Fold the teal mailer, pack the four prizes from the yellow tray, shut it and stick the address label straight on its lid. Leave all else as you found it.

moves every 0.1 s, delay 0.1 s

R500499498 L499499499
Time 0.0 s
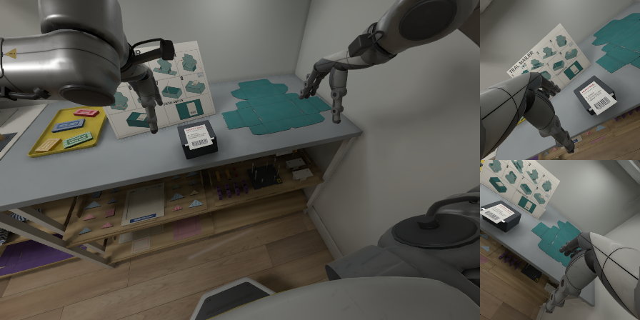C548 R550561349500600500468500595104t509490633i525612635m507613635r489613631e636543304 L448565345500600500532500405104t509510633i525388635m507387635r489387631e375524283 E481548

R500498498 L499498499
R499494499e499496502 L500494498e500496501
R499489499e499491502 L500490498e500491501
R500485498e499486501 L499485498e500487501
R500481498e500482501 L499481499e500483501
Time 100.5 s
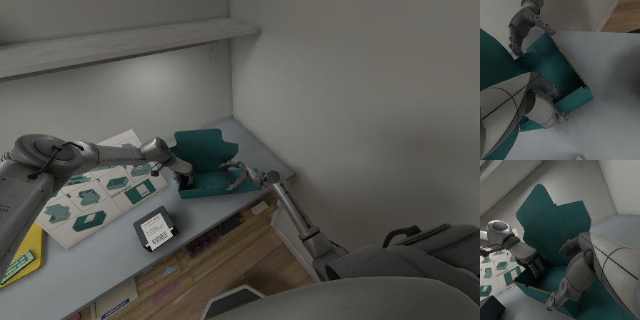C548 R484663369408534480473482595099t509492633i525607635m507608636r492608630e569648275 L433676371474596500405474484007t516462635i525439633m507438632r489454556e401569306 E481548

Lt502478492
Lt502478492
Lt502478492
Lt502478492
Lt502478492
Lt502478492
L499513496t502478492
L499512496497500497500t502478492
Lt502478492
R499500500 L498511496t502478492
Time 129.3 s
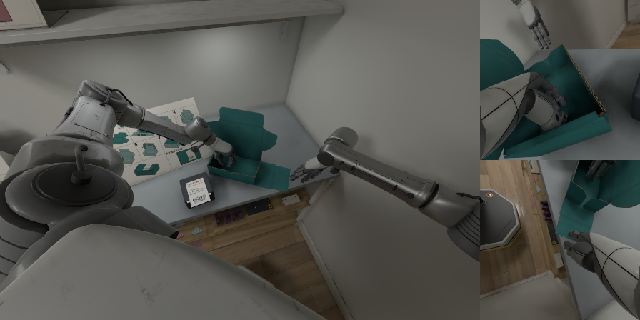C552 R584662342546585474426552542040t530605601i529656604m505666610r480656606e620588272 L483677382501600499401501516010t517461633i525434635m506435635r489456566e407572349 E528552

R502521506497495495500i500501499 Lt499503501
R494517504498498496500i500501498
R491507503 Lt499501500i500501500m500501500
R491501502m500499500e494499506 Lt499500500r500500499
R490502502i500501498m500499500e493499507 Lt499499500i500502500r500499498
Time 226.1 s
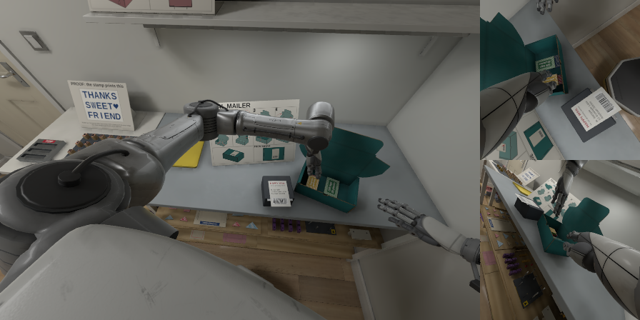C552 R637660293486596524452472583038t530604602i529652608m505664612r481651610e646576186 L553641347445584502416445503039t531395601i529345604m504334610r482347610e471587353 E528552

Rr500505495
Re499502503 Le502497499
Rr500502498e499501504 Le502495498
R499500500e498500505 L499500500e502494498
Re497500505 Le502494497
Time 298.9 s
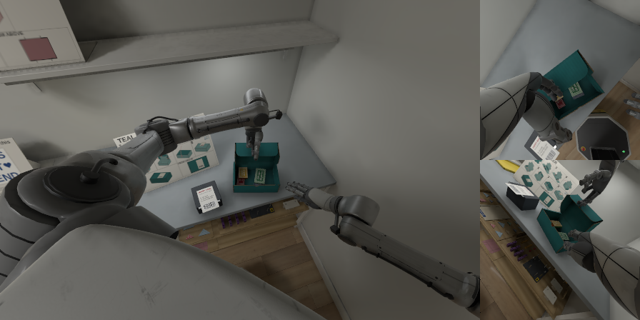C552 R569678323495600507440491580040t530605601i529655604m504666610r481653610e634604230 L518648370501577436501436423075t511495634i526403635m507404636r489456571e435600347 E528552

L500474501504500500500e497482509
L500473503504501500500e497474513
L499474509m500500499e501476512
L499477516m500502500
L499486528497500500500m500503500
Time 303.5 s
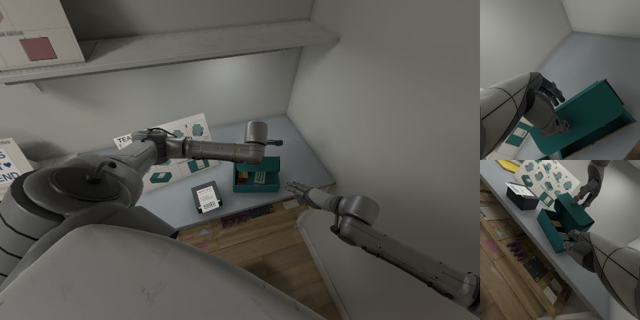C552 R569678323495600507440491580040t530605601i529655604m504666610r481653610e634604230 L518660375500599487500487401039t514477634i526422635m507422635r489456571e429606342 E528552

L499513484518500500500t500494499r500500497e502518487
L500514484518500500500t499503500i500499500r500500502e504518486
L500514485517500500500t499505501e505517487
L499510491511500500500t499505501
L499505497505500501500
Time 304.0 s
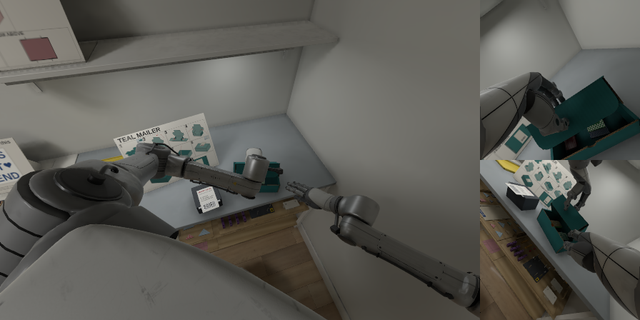C552 R569678323495600507440491580040t530605601i529655604m504666610r481653610e634604230 L518666368501598519500519402035t514475634i526423635m507423635r489456571e429614335 E528552

hold
L499501500
L499502499501500500500i500501500
L499507495508499500500t501494499i500502500m500501500
L499513490515499500500t501491498i499504499m500503499r500500497
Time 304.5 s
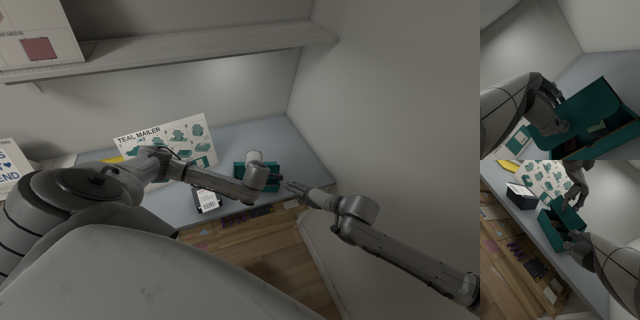C552 R569678323495600507440491580040t530605601i529655604m504666610r481653610e634604230 L518667367501597525500525403038t514477634i526423635m507423635r489456571e430617333 E528552

L499517488519499501500t501491498
L499519488520499501500t500493499r500500497
L499521488520500500500t500495500r500500497e514516486
L499521488518500500500t500496500r500500498e515514487
L499518490512500500500t500499500i500501500m500501500r500500501
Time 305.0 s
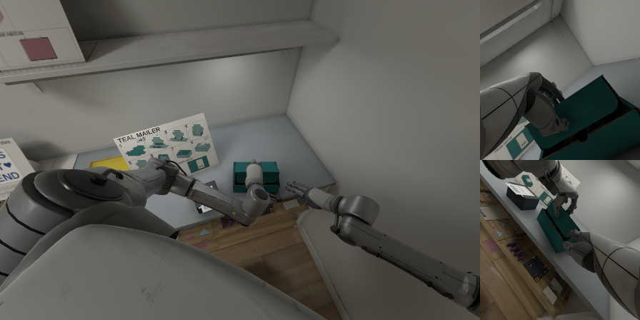C552 R569678323495600507440491580040t530605601i529655604m504666610r481653610e634604231 L518674363500585553501553415034t515474634i525424635m507424635r489456568e434624327 E528552

L499514492t500500499i500501500
L499508493498500500500i500499500m500499500
L499503494492500500500i500501500m500501500
L499501495488500500500i500501500m500501500
L500500495487500500500t500503501i500499500m500499500
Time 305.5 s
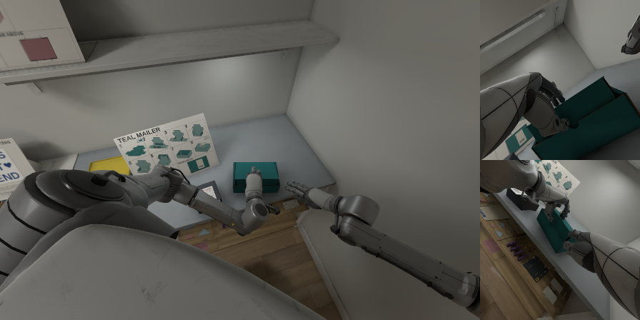C552 R569678323495600507440491580040t530605601i529655604m504666610r481653610e634604230 L518680359500582558501558418036t515474633i525422635m507422635r489456568e436628323 E528552

L500500495484500500500t499506500i500494499m500495499
L500501495482500500500t500503500i500497499m500499499r500500501e494493507
L499501496481500500500t499504500i500496500m500497499
L499501497481500500500r500500501
L499502497482500500500t499506501i500495501m500495500r500500501
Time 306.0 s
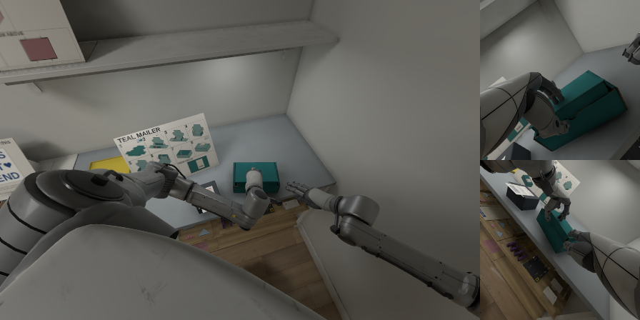C552 R569678323495600507440491580040t530605601i529655604m504666610r481653610e634604230 L518682355500595531501531405045t514478633i525418635m507416635r489456569e432625325 E528552

L499504498484500500500t499508500i500493500m500493500r500500502
L500508498490500500500t499507500i500493500m499493500
L499511498m500497501e501500501
L499508499i500496500m500501501
hold
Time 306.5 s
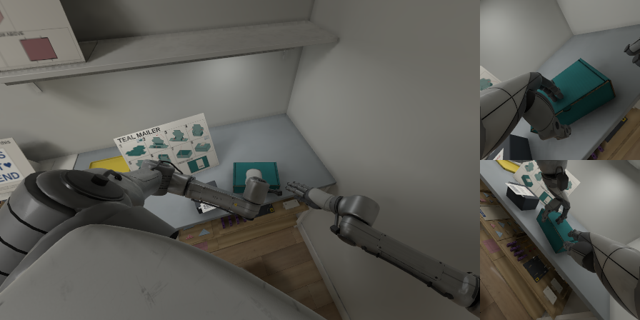C552 R569678323495600507440491580040t530605601i529655604m504666610r481653610e634604230 L518685354500600509501509400062t512487634i526410635m507408635r489456571e431624326 E528552

Li500501500m500502500
Li500502500
L499498498t500498500m500502500
L496485498503500499500t501494500i500505500m500505500
L492472498508500499500t501491500i500508500m500508500
L487471497512500500500t502489500i500510500m500510500e491495502
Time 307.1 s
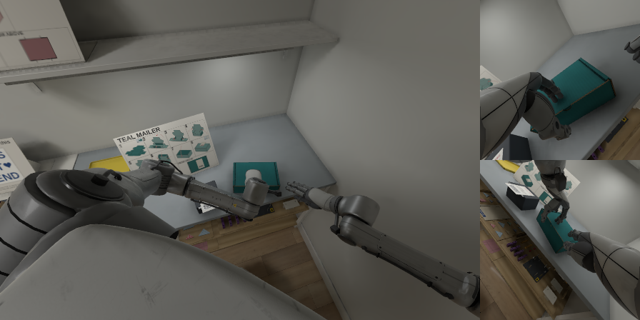C552 R569678323495600507440491580040t530605601i529655604m504666610r481653610e634604230 L518684353500599511501511401059t513486634i525411635m507412635r489456571e430623326 E528552

L484476495515500501500t502490500i500510500m500511500e491496500
L482480493517499501500t501491500i500511500m500511500e491499497
L480484490517498501500t500499500i500501500m500501500
L477489481515496501500t501487497i499507499m500506498r500500498
L474495472513494501500t500501500i500502500m500502500r500501500e489521469
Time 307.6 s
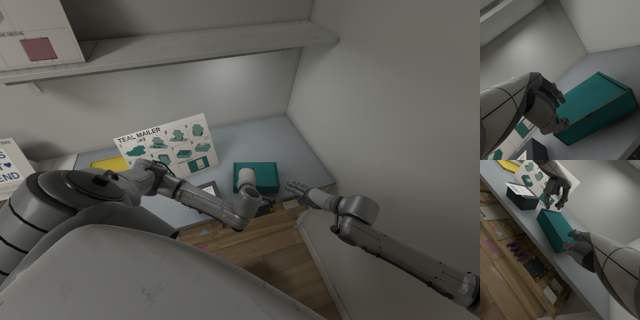C552 R569678323495600507440491580040t530605601i529655604m504666610r481653610e634604230 L508671351499592539502539408032t515473634i525424635m507425635r489456571e423624323 E528552

L471500465511491502500t500499501i500504501m500504501e486531450
L468503461509489502500t500497500i500502500m500501500r500500501e486533438
L468504459509489502500t502480494i499510497m500509496r500499498e486529433
L468505458509489502500t500500501i500501500m500501500r500499500e487524430
L468505458509488502500t499506502m500498502r500500501e488518428
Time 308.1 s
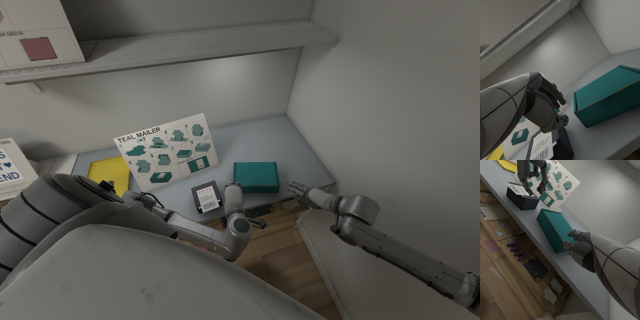C552 R569678323495600507440491580040t530605601i529655604m504666610r481653610e634604231 L492671333489584553516554417009t517459631i525434634m507433633r489456570e415638292 E528552

L468505459509488502500e490512427
L468505459509489502500e491507426
L470505461509490502500e493502430
L481503475506493502500e497499456
L493501490
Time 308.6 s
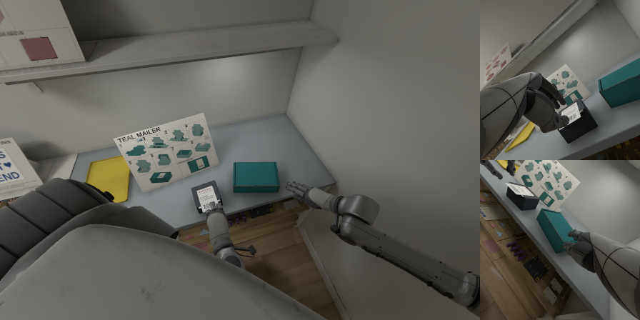C552 R569678323495600507440491580040t530605601i529655604m504666610r481653610e634604231 L477672314477576561528565429023t515469634i525430636m507429636r489456572e410641262 E528552

L499500499
hold
hold
hold
L498499498
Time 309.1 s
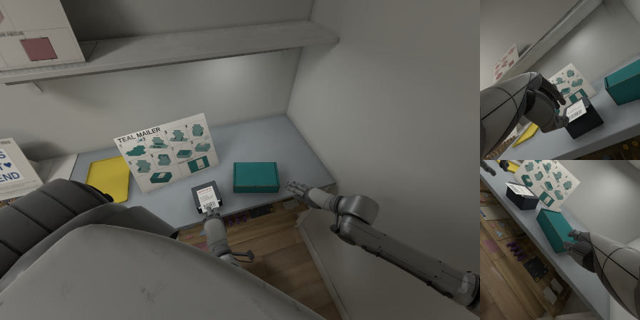C552 R569678323495600507440491580040t530605601i529655604m504666610r481653610e634604231 L475673312474575562529567431023t515469634i525430636m507429636r489456572e410641257 E528552

L498499499
hold
hold
hold
hold
L499514501507500503500e507503490
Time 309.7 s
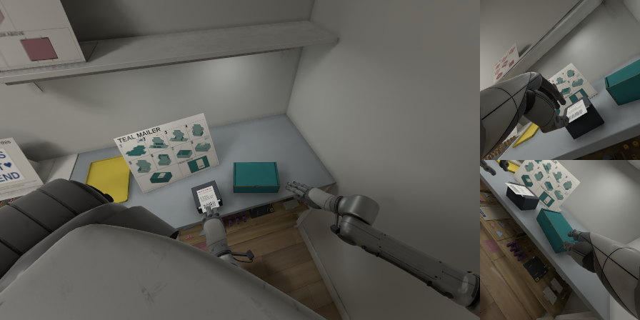C552 R569678324495600507440491580040t530605601i529655604m504666610r481653610e634604231 L475673312474574562529567432023t515469634i525430636m507429636r489456572e410641257 E528552

L498529503515500506500e515505481
L497533506516500507500e520506481
L496529509514501506500e520506486
L494521514510501504500e514504492
L491512519507500503500e509503496
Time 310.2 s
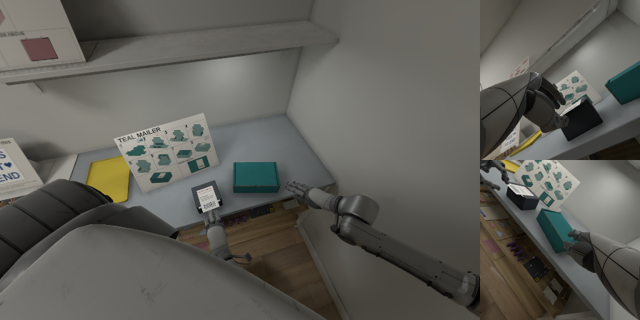C552 R569678324495600507440491580040t530605601i529655604m504666610r481653610e634604231 L473686316468555577521584450023t515469634i525430636m507429636r489456572e417643250 E528552

L490506520e504501497
L491503518501500500500e501500497
L492500516e498499501
L493499514
L495499509
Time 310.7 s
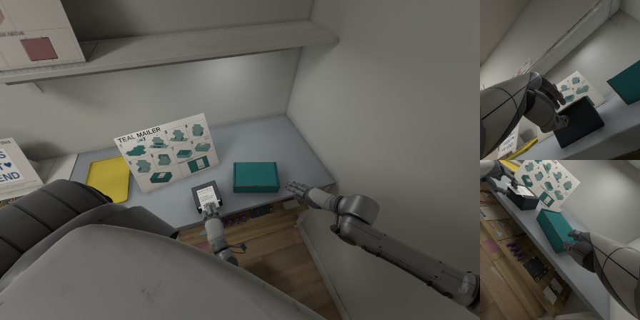C552 R569678324495600507440491580040t530605601i529655604m504666610r481653610e634604231 L469688327466550580520586454023t515469634i525430636m507429636r489456572e419644250 E528552

hold
hold
Lt500497500i500503500m500503500
Lt501494500i500506500m500506500
hold
Lt501495500i500506500m500506500
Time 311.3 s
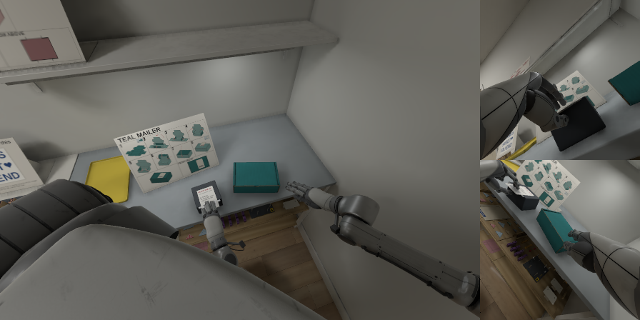C552 R569678324495600507440491580040t530605601i529655604m504666610r481653610e634604231 L468688328466550580520586454018t516467634i525432636m507432636r489456572e419644250 E528552

Lt501496500i500506500m500506500
Lt501496500i500506500m500506500
Lt501496500i500502499m500501499
Lt501496500
Lt501496500i500500499
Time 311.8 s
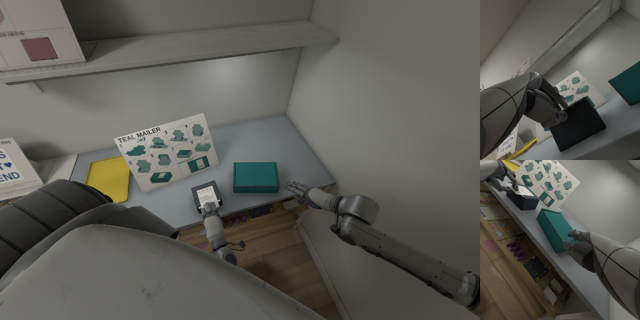C552 R569678324495600507440491580040t530605601i529655604m504666610r481653610e634604231 L468688328466550580520586454004t517459634i526439636m507438636r489456572e419644250 E528552

Lt501496500
Lt500496498i499503499m500503499r500500499
Lt501492497i499506498m499506498r500500497
Lt501488495i498509497m499508496
L500499499t500489496m499508496r500500497
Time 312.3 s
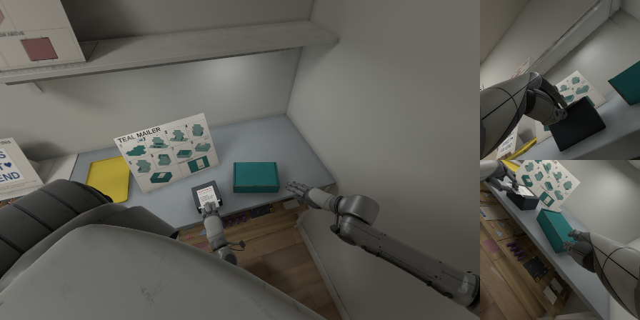C552 R569678324495600507440491580040t530605601i529655604m504666610r481653610e634604231 L468688328466550580520586454001t518455634i525438635m507438635r489456570e419644250 E528552

L501495497t500490496r500500497
L502491493500501501500t500491497m500508497r500500497
L504488490t500491497m500506498r500500497
L505485488t500491497r500499497
L504483488t499491496r500499497
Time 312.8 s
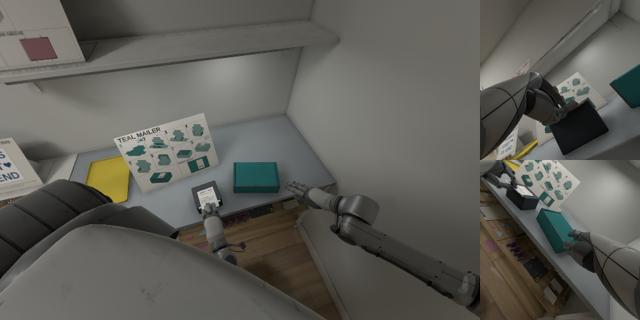C552 R569678323495600507440491580040t530605601i529655604m504666610r481653610e634604231 L469685326467550580519587454000t518454633i525441635m507442634r489456565e418643248 E528552

L504481488t499491496r500499497
L505480487t499491496r500499497
R499499500 L505478486t499490496
L504475487t499490497r500499499
L504470489t499490497
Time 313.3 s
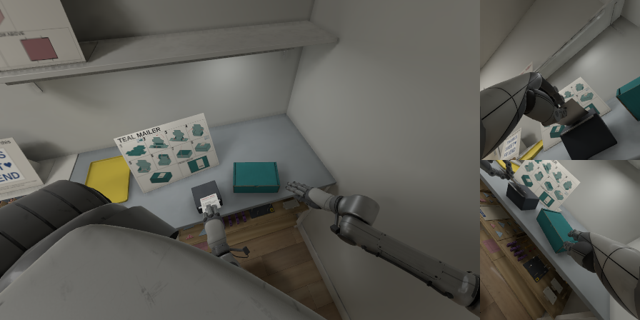C552 R569678324495600507440491580040t530605601i529655604m504666610r481653610e634604231 L472673319467550580519586453000t518454633i525441635m506442634r489455561e415641243 E528552

L505466496501501500500t499490497
L506465504501503500500t498490496
L511474519501506500500t498490496i499506498
L516486533501509500500t498490496
L519495542501511500500t498490496
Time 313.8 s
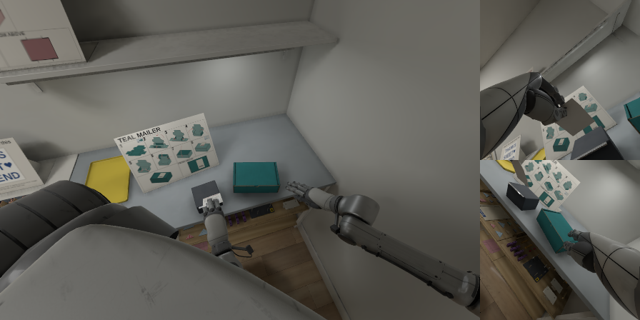C552 R569678324495600507440491580040t530605601i529655604m504666610r481653610e634604231 L476659321470550581517586453000t518454633i525441635m506442634r489454561e413641244 E528552

L520499546500512500500t498490496
L521501548500512500500t498490496e500503544
R500500502500499500500 L521501547500512500500t497490497e500501546
R504502517499494499500 L522501546500512499500t497490497
R508505533497488498500 L524502544500512499500t497490496
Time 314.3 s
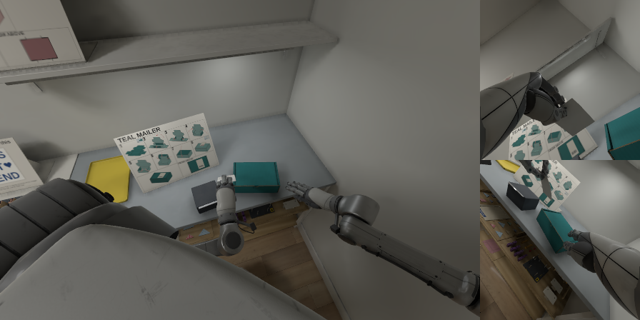C552 R569678325495600507439491579040t530605601i529655604m504666610r481653610e634602236 L490658348489550586506587451000t518454634i525441635m506442634r489454561e414643269 E528552

R510506542497485497500 L530504539500509500500t497490496i499507498
R511505544497486497500 L535506532500506500500t497490496
R512504543497487497500e476463564 L540506523t497490496
R511502541498487497500e469491548 L544506517499502499500t497490496
R503501526498490499500e475505526 L547507515t497490496
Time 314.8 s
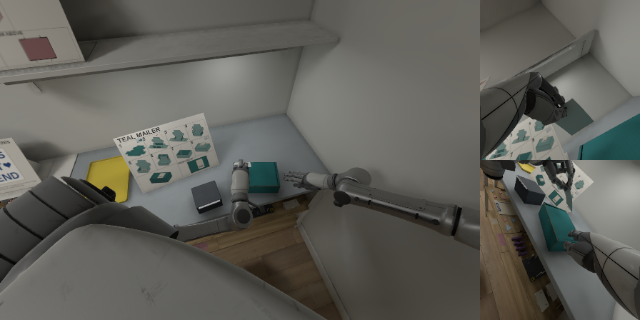C552 R576682346499600501420499560040t530605601i529655604m504666610r481653610e626584267 L509660364498549587500587451000t518454634i525442635m506442634r489454561e429645282 E528552

R500499509e488504510 L548507515t496489496
R500498500 L535504510t496489496
L515501503t496489496
Lt496489496m500504499
Lt496489496
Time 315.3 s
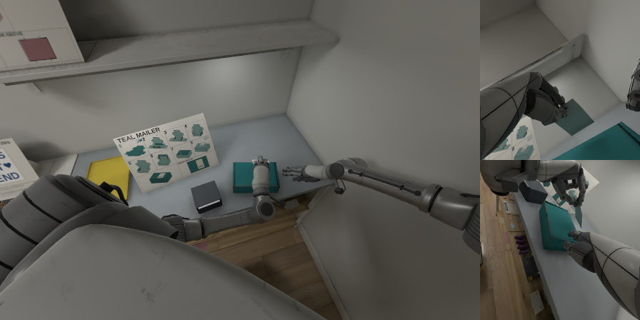C552 R576682352499600499417500555040t530605601i529655604m504666610r481653610e622584270 L525663370499550587500587450000t518454634i525442635m506442634r489454561e443646287 E528552

Lt496489496
Lt496489495
L501500500t496489496
R500500499 Lt496489496
L500499500t495489496
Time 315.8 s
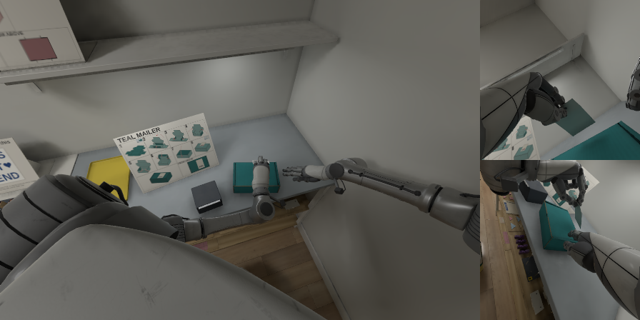C552 R576682352500600499417500555040t530605601i529655604m504666610r481653610e623584270 L525663370500550587500587450000t518454634i525442635m507442635r489454561e443646287 E528552

Lt495489496
Lt495489496
R499499499 Lt495489496
L500500499500500501500t495489496
L500501499501498503500t495489496
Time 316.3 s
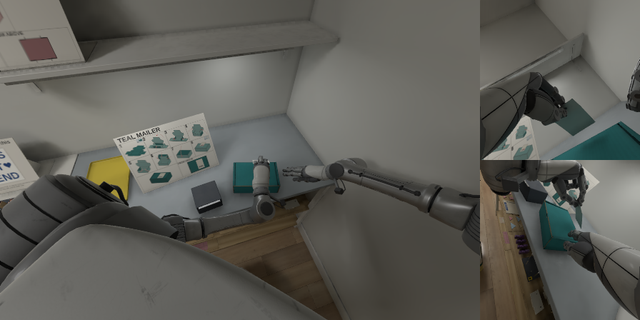C552 R576682352500600499417500555040t530605601i529655604m504666610r481653610e623585270 L525663370500550586500586450000t518454634i525442635m507442635r489454561e443646287 E528552

L500502498501496503500t495489496
L499506498500497502500t495489496
L499510499t495489496
L499511499t495489496m500504498
L500511498t495489496
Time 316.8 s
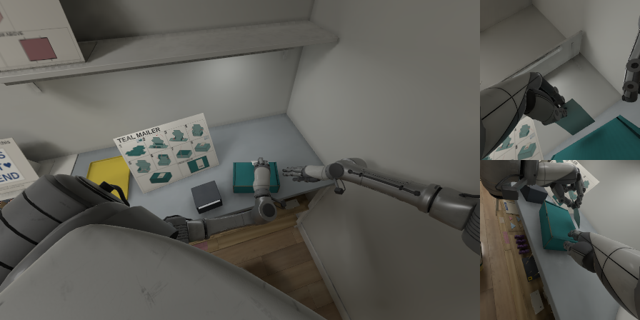C552 R576683352499600499417500555040t530605601i529655604m504666610r481653610e622585270 L525666370494550587499587450000t518454634i525442635m507442635r489454561e446646287 E528552

L500511496t495489495
L499511494t495489495
L499511493t495489495
L500510493t495489496
L500510493t495489496
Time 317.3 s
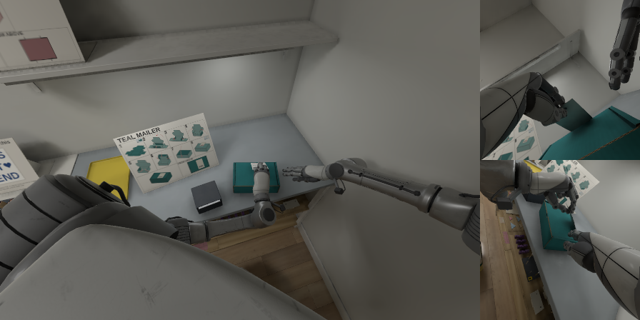C552 R576682352500600499417500555040t530605601i529655604m504666610r481653610e623585270 L525673368494550587499587450000t518454633i525442635m507442635r489454561e447647285 E528552

R495499503500499499500 L499510492t495489496
R482498513499495497500 L499509491t495489496
R470497522498492495500 L499509491t495489496
R465498524498492495500 L499510492t495489496
R465500520498493495500 L499509493t495489496
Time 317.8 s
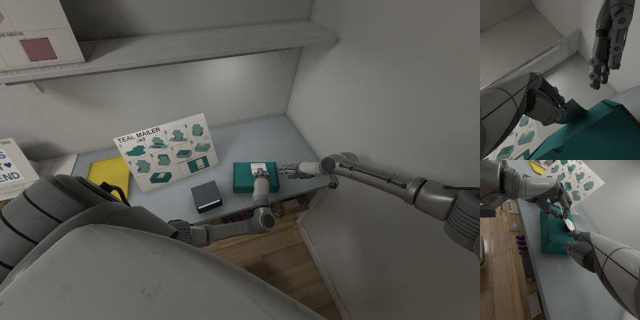C552 R570682357503600498413504550040t530605601i529655604m504666610r481653610e615585277 L525678364494550587499587450000t518454634i525442635m507442635r489454561e448647284 E528552

R467501513499495497500e467502522 Lt495489496
R469503506500497498500 L500500497t495489496
R471505501 Lt495489496
R475506498501500500500 Lt495489496
R487508497 Lt495489496
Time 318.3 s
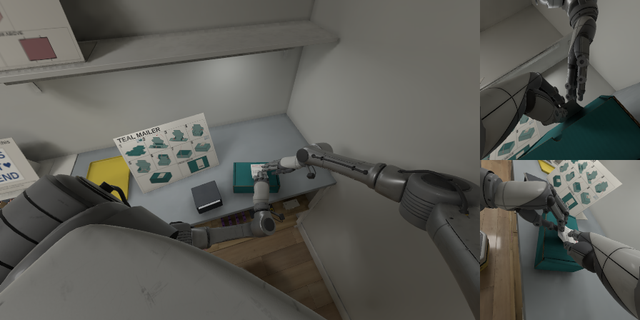C552 R553684364509600496410510542040t530605601i529655604m504666610r481653610e600587287 L525681362494550587499587450000t518454634i525442635m507442635r489454561e449648282 E528552

R496510496 Lt495489496
R501510496 Lt495489496
R502509497 Lt495489496
R503508497 Lt495488496
R503509498r500503495 Lt495488496
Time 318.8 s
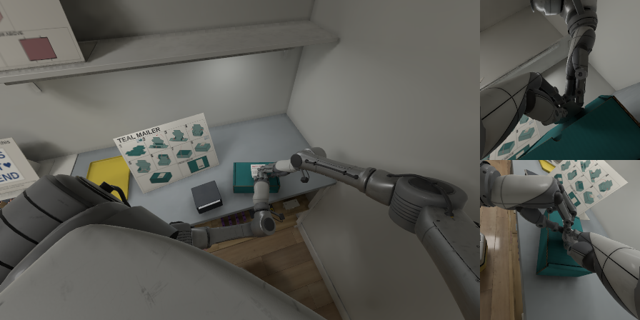C552 R550689363508600497410508543041t530605601i529656603m505667609r481653609e597591287 L525681362494550586499587450000t518455634i525442635m507442635r489454561e449648282 E528552

R503511498m500498503 Lt495488496
R503511498m500496504r499502496 Lt495488495
R503509498i499497504m499496505r499502497 Lt495488495
Ri499495507m499496505r498501497 Lt495488495
Ri498494508m499494507r498501497 L500498499t495488495
